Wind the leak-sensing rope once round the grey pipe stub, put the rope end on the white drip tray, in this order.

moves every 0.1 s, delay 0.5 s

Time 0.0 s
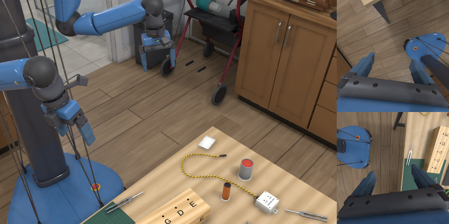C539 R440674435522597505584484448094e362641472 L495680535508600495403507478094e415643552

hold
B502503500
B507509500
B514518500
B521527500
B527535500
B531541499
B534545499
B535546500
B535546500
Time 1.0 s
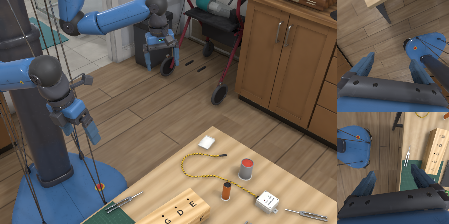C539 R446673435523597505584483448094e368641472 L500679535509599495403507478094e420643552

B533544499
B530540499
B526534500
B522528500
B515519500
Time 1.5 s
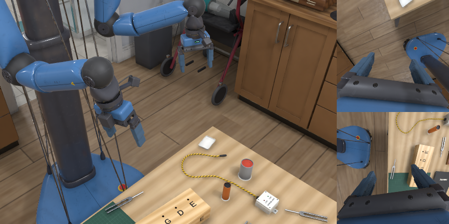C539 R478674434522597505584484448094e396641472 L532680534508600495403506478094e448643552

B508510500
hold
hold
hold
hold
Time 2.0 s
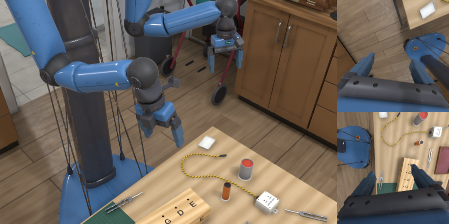C539 R502674434522597505584484447094e422641471 L557680534507600495403506478094e475643551

hold
hold
R501500500
hold
hold
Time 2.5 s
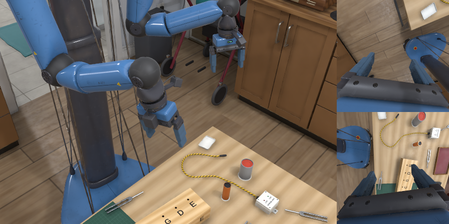C539 R502673434522597505583484447094e425641471 L557679534508600495403507478094e478643551

L496505484500502499460
L496512468500506499460
L496514463501516497460
L497514463502525494500
L496514463503529493500
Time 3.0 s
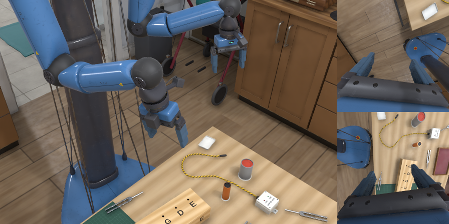C539 R503674434522597505584484447094e426641471 L558680534508600495403507478094e478643551

L495513463503530493460
L495513463503530493468
L496514463504530493500
L497515463505530493500
L497515463506530493500
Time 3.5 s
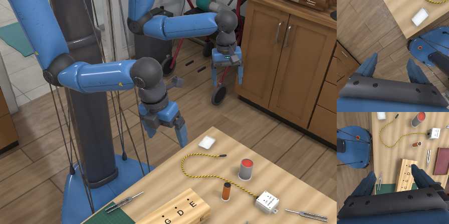C539 R503674434522597505584484447094e426641471 L556686516513599495401513507071e478643554

L496515463506530493500
L496514464506529493500
L496515465507529493500
L496516465508529493500
L496517465509528493500
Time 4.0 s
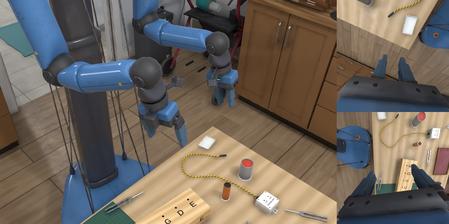C539 R503673434522597505584484447094e426641471 L554694496523597494423522561032e483644556

L496518467510528493500
L497520472510526493500
L497520478509522494500
L498512488505513497500
L499503497501505499500
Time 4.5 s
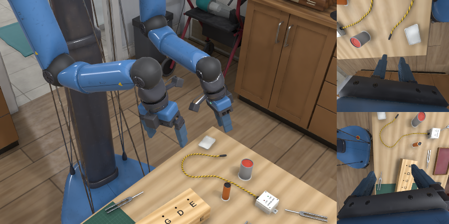C539 R503674434522597505584484447094e426641471 L551703476532594493471517594032e490644549

L500500501500501500500
hold
L500502501500500500494
L503511505
L505521509500501500500
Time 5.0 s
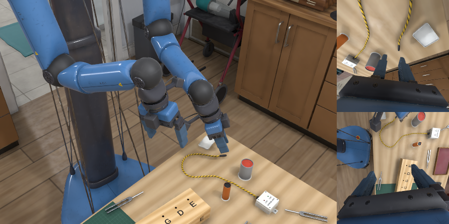C539 R503674433522597505584484447094e426641471 L550712464539592493510503599032e494644540

L505522508
L503518505499501500500
L503515502
L502513501
L501508500
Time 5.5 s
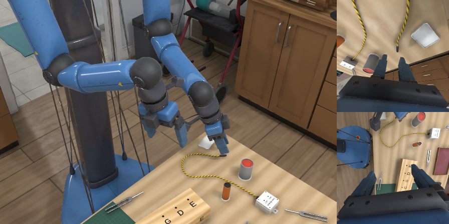C539 R503674434522597505584484447094e426641471 L551716466539592493510503599032e494644540

hold
L501500499500501500474
hold
L500500500500500500500
L500500500
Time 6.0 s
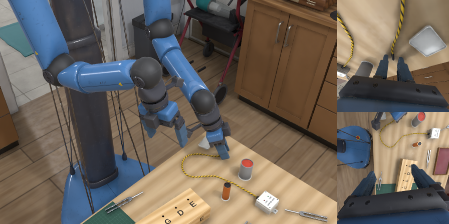C539 R503674434522597505584484447094e426641471 L553725468539592492512504599026e495644539

hold
hold
hold
hold
L506492503500502501500
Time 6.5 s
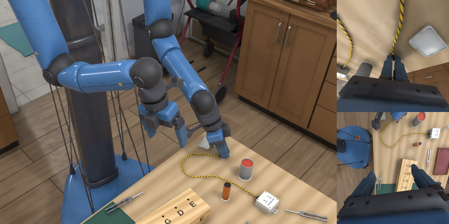C539 R503674434522597505584484447094e426641471 L553725468539592492512503599006e495644539

L513485506500505503500
L522485506501510503500
L530489504502515502500
L537493497503517501500
L540497491503518500500
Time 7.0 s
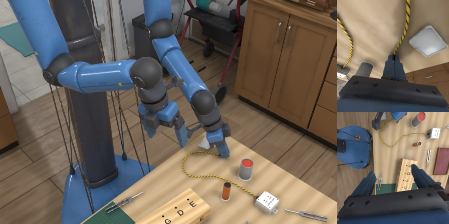C539 R503674434522597505584484447094e426641471 L553725468538592492513503599005e495644539

L538499483503519499500
L534500476503520498500
L527499469502520497500
L520498464502520497500
L509498461502520497500
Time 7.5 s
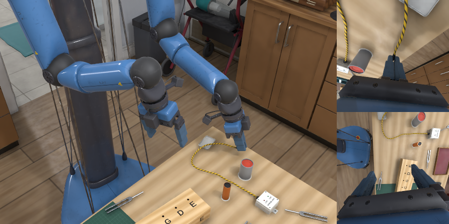C539 R503673434522597505584484447094e425641471 L571719468531594486540501592005e502642535

L500499460502520497500
L493499466502521496500
L490499473503522496500
L487499480504521496500
L486499483504521496500
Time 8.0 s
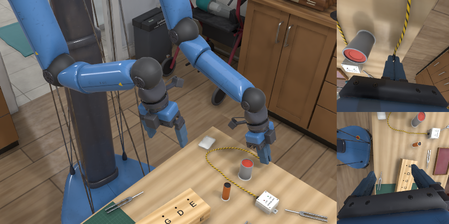C539 R503674434522597505584484447094e426641471 L584719452529593479569495572005e515637522

L485500487504521495500
L484500490504521495500
L484500492504521495500
L484499493505521495500
L484500495505521495500
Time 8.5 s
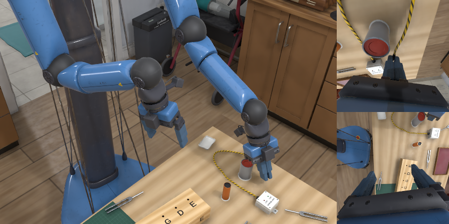C539 R503674434522597505584484447094e426641471 L580719436526593474591485538005e521630510

L485500497504521495500
L485500499504521495500
L485499500505521495500
L485499502505521495500
L485500503505521495500
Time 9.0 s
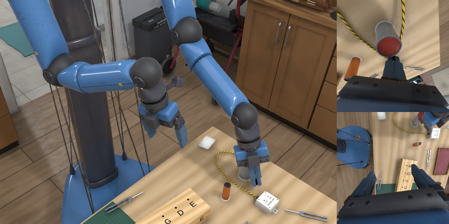C539 R503674434522597505584484447094e426641471 L571719431524593472597474497005e517631509

L485500504505520495500
L485500506505520495500
L486500507505521495500
L486500509505521495500
L486500510505521495500
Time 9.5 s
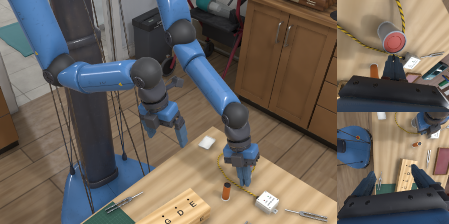C539 R503674434522597505584484447094e426641471 L562719431521593471584467457005e513633512

L486501512505521495500
L487501515505521496500
L487500517505521496500
L486500520506521496500
L485501524506521497500
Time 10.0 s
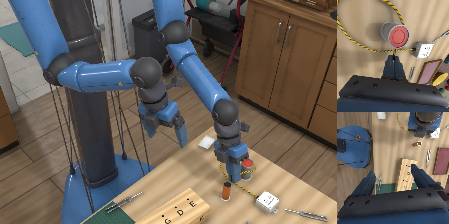C539 R503674434522597505584484447094e426641471 L554719435519594472556466424005e508637517

L484501531507520498500
L484500536507520499500
L485500539507520500500
L485500541507520501500
L486500542507521502500
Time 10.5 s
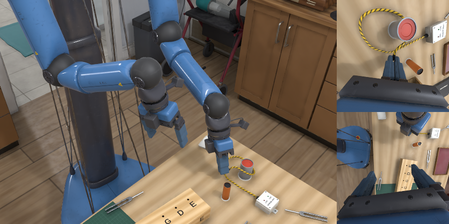C539 R503674434522597505584484447094e426641471 L547719445515596475518472406005e502641526

L487500543507521503500
L488500541506520504500
L490500539505519505500
L491500535504517505500
L492500530503514504500
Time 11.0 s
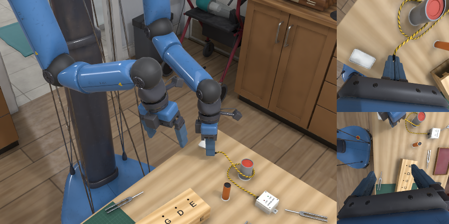C539 R503674434522597505584484447094e426641471 L538719466507598483479484403005e495644541

L495500518501508502500
L499500505500503501500
L500500500
L500500500501500500500
hold
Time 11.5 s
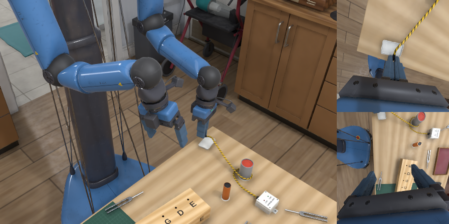C539 R503674434522597505584484447094e426641471 L532719487494599491447490416005e487644553

L501500499
L505503494
L508507489
L508510489
L505512493
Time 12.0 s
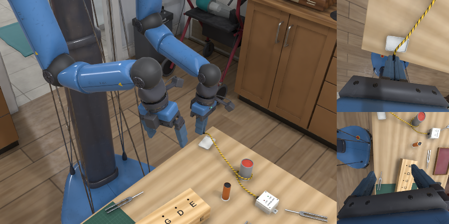C539 R503674434522597505584484447094e426641471 L532719490493599493443490419005e486644554

L502507497
hold
hold
hold
hold
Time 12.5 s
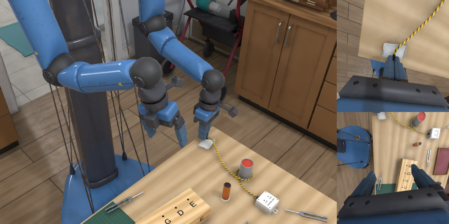C539 R503674434522597505584484447094e425641471 L535723486493599493443490418005e489644550

hold
L499501497
L498501494500500500512
L499500495
hold
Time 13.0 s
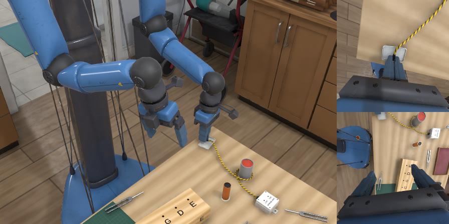C539 R503673434522597505584484447094e426641471 L535724486493599492443490418005e490644549

hold
L500498500
L500490501
L500481501500499500533
L501473503499497499500
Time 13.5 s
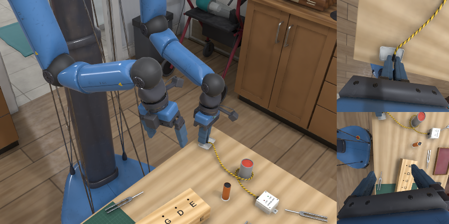C539 R503674434522597505584484447094e426641471 L534724484493599493443490418016e491644548

L502468504498494497500
L503465508498490496500
L505463511497488495500
L508464515497487495500
L508468517497488496500
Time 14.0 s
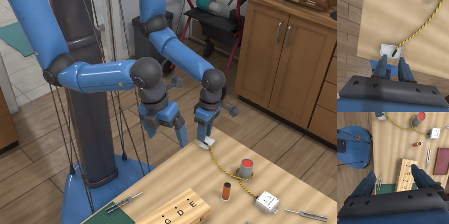C539 R503674434522597505584484447094e426641471 L535718484493599492444490418038e490644549

L505481511498493497500
L502494503
L500499500500499500500
hold
hold
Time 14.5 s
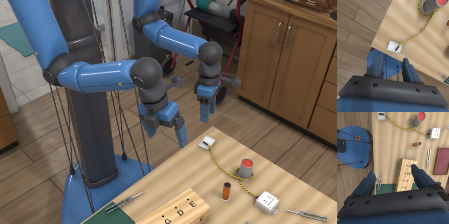C539 R503674434522597505584484447094e426641471 L538698490504599486461489409050e483644557

hold
hold
hold
hold
hold
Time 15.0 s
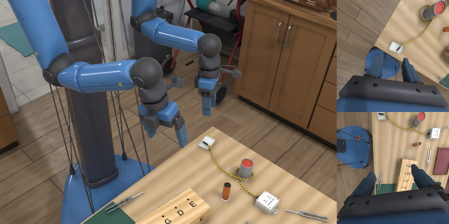C539 R503674434522597505584484447094e426641471 L538695492506599485465488407050e481643559

hold
L500500500
hold
hold
hold
hold
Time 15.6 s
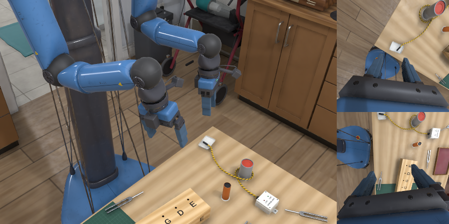C539 R503674434522597505584484447094e426641471 L538695492506599485465488407050e481643559

hold
hold
hold
hold
hold
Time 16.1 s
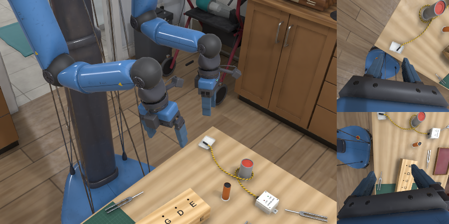C539 R503674434522597505584484447094e426641471 L538695492506599485465488407050e481643559

done
